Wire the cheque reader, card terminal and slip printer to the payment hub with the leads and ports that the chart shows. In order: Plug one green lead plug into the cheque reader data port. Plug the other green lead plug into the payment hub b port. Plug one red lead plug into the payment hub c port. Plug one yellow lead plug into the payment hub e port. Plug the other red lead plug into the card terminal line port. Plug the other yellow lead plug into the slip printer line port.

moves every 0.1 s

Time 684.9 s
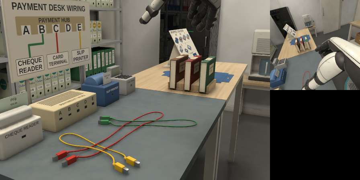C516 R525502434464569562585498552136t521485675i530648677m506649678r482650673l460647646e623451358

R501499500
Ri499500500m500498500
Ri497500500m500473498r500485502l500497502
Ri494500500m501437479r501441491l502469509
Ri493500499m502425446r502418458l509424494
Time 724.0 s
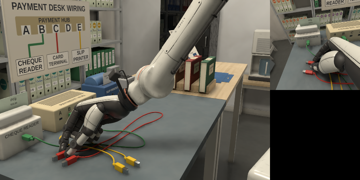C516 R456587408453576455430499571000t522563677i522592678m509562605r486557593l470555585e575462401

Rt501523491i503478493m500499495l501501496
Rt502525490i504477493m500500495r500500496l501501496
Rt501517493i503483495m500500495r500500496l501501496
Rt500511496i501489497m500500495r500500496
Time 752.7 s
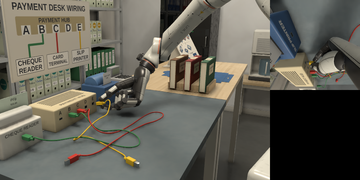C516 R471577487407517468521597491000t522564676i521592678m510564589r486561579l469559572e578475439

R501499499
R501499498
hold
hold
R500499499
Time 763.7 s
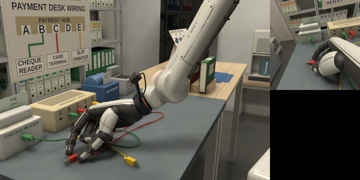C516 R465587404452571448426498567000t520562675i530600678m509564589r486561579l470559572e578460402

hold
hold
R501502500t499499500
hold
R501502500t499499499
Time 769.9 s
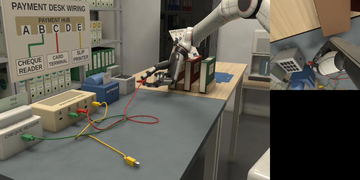C516 R512572551404522484523597494000t523562676i522589677m509564589r486561579l469559572e595491463

R489519509493507499500
R491512502
R498502500500502501500
Rt501520491i504479493
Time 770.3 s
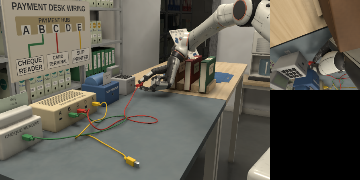C516 R509577553403522488523597488000t523562676i522589677m509564589r486561579l469559572e593497466

Rt500513495i502486496
Rt499508497i501492498
hold
R499499498
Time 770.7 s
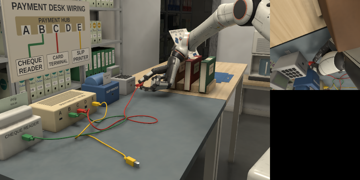C516 R509577553403522488523597488000t522562676i522590678m509564589r486561579l469559572e593497465

Rt500508497
hold
hold
R496500501499500501500
R492501503498500501500
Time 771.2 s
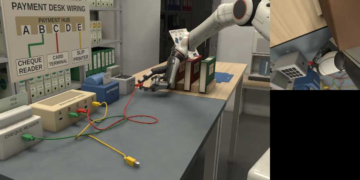C516 R508577553403521488523597487000t522561676i522590678m509564589r486561579l469559572e593498466

R494501502t501509497i502489497
R498499500500500501500t501512496i502487496
Rt501510497i502489497
Rt500508497i501491498
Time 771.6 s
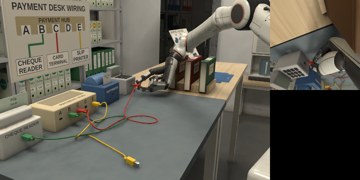C516 R506577554403520488522597486000t522561676i522590678m509564589r486561579l469559572e592500467

hold
hold
R500499500499501501500
R498499501498501502500
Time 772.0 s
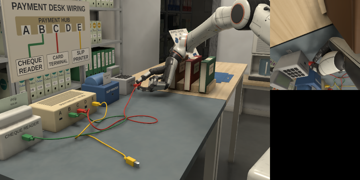C516 R506577554403520488521597486000t522561676i522590678m509564589r486561579l469559572e592500467

R495499502
R494499503
R496499501
Rt501508497
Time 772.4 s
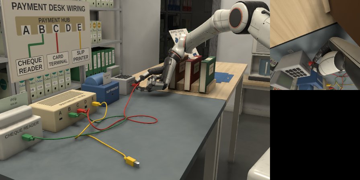C516 R505577555402518488520597484000t521561676i522590678m509564589r486561579l469559572e591503468

Rt502511496i502488496
Rt502513496i502486496
R499499500t503518493i503481494r499500500
R499500501499500501500t504526489i505474491
R499501503497500501500t504529487i505470489
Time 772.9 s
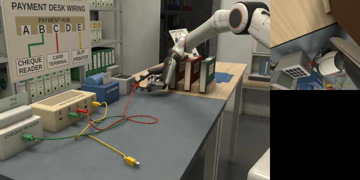C516 R504577555402518488520597484000t522562675i522590677m509564589r485561579l469559572e591504469

R498502504497500502500
R498502504498500502500t505528487
R496501503
R494499503500500499500
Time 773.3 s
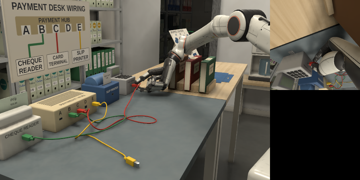C516 R504578557402516487519596480000t519563675i522590677m509564589r485561579l469559572e591510471

R493498502
R492498502502501499500
R491498501502501499500t509526488i506468488r500501500
R490497501
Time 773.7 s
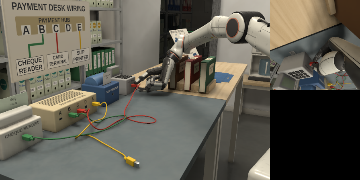C516 R503578558403519488521596481000t519564674i522591678m509564589r485561579l469559572e590511471

R491498501501500499500
hold
hold
R497498498
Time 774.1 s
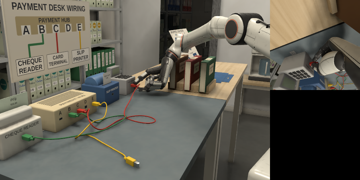C516 R502578558403521487523596482000t520565674i524591678m509564589r486561579l469559572e590512471

R500499497
R501499497t509525489
R502499497
hold
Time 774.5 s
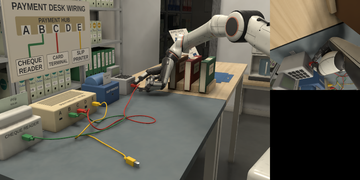C516 R503578558403520487522596482000t521564675i524590678m509564589r486561579l469559572e590510471

hold
hold
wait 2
R503499499t509526488
hold
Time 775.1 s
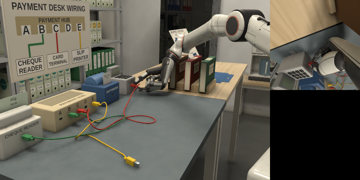C516 R503578557403520487522596482000t522564675i524590678m509564589r486561579l469559572e590510470

hold
hold
Rt500499500i499496498l502500500
Rt500495500i499506500
Rt501495499i499506499
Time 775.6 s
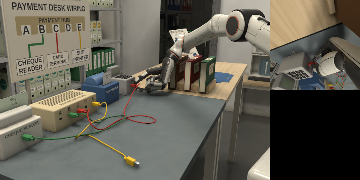C516 R503578557403520488522596482000t522560675i523593678m509564589r486561579l470559572e590510470

Ri500506499
Rt500501500i501506500
Ri504503501
Rt500503501i504502502
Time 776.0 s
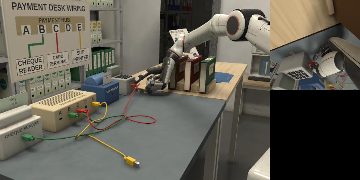C516 R504578557403520488522596482000t522560675i526598678m509564589r486561579l470559572e590509470

Rt500502500i504501502
Ri504500501
Ri504499500
Rt500502500i502498499
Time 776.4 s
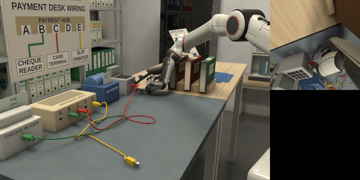C516 R504578557403520488522596482000t522561675i531598679m509564589r486561579l470559572e590509470

Ri498500499
R502499499t499503499i496502498
R509498498i496503499
R517495498t499503498i496504499
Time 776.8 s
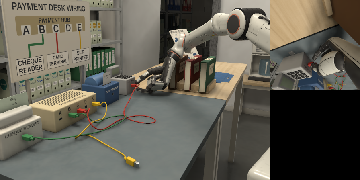C516 R506578557403520488522596482000t521564674i527598677m509564589r486561579l470559572e591508470

R519485498t500501498i497505501
R513474497500499501500t500498500i500502501
R502469489502495502500t500497501i503498501
R493473481505490502500t501498502i504497501
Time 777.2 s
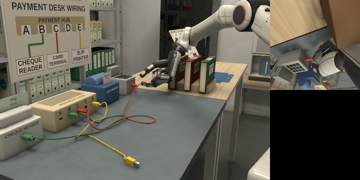C516 R510568554403518484521597485000t521562674i527600678m509564589r486561579l470559572e594501468

R482485474507486503500t501499501i503498500
R475497471508483505500
R471504470508483505500
R472504470508483505500
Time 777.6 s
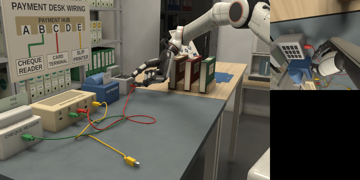C516 R499567541408516463517599501000t522562674i529599678m509564589r486561579l470559572e590499465

R473503469508483505500
R474503470508484505500
R475502470508484505500
R476501470508484505500
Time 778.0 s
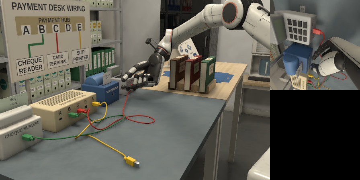C516 R489569527419515443507598517000t522562674i529599678m509564589r486561579l470559572e584500463

R479501469508484505500
R482500468508484506500
R485499468508484506500
R488499468508484506500
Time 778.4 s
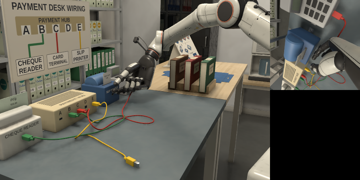C516 R481569513434517427493596529000t522562674i529599678m509564589r486561579l470559572e579499460

R490499468507484507500
R491498468507484507500
R492498469507484507500
R493498468507484507500
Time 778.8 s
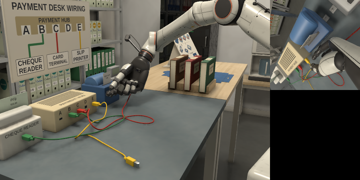C516 R478569498451520415475590535000t522562674i529599678m509564589r486561579l470559572e575496457

R494499469506484507500
R494498468506483508500
R495498469506484508500
R496498469506484508500
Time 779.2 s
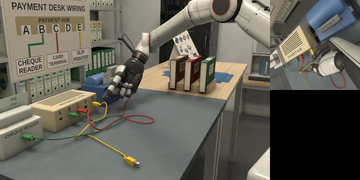C516 R477569484471524407456583535000t522562674i529599678m509564589r486561579l470559572e572494453

R497498470506484508500
R498498470506484509500
R499498469506484509500
R500497470505484509500
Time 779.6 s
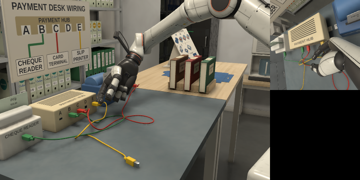C516 R477569471491530405438573529000t522562674i529599678m509564589r486561579l470559572e569492449

R500498471505484509500
R500498472505485509500
R501498471505485510500
R502498471504484510500
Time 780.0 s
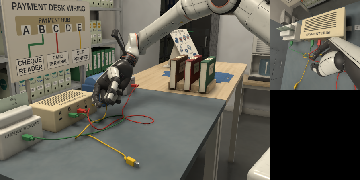C516 R478569459508537408423561518000t522562674i529599678m509564589r486561579l470559572e567489445

R503498472504484510500
R503497474504484510500
R503497474504485510500
R504498473504485510500
